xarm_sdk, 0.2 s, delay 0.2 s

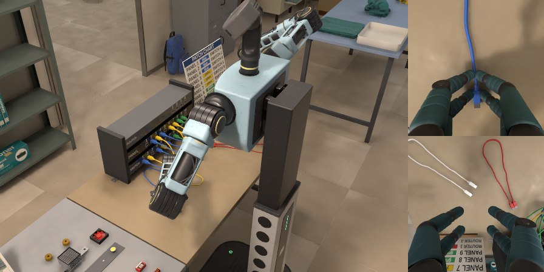R 274 -419 228, 0 0 -100, 2 100 0, 39, tips 18 -27 131, 19 28 131, -19 27 131, -19 -27 131. L 250 193 16, 0 0 -100, -46 -89 0, 0, tips 19 5 132, 19 -9 132, -19 -10 130, -19 13 131. Base. Camera -478 1128 1219, 43 -68 -59, -85 -53 0
right.set_servo_cartesian([274.2, -419.2, 228.5, 179.8, 0.1, 178.8])
right.set_gripper_position(293)
right.move_thumb(18.4, -27.2, 130.7)
right.move_index(18.6, 27.6, 131.2)
right.move_middle(-18.6, 27.0, 131.0)
right.move_ring(-18.6, -27.3, 130.9)
left.set_servo_cartesian([249.7, 193.4, 16.0, 179.8, -0.2, -27.6])
left.set_gripper_position(0)
left.move_thumb(18.5, 5.3, 132.0)
left.move_index(18.6, -8.9, 132.2)
left.move_middle(-18.6, -10.2, 130.3)
left.move_ring(-18.6, 12.8, 130.6)
base.move(0.0, 0.0, 0.0)

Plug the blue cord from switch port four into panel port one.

right.set_servo_cartesian([274.4, -419.2, 228.4, 179.8, 0.1, 178.8])
right.move_thumb(18.3, -27.9, 130.5)
right.move_index(18.6, 27.6, 130.9)
right.move_middle(-18.6, 26.9, 131.1)
right.move_ring(-18.6, -27.5, 131.0)
left.set_servo_cartesian([255.7, 191.4, 49.7, 179.7, -0.1, -21.6])
left.move_thumb(18.6, -27.3, 107.4)
left.move_index(18.6, 36.4, 91.6)
left.move_middle(-18.6, 31.6, 95.6)
left.move_ring(-18.6, -30.4, 96.7)
base.move(0.0, -0.1, 0.0)
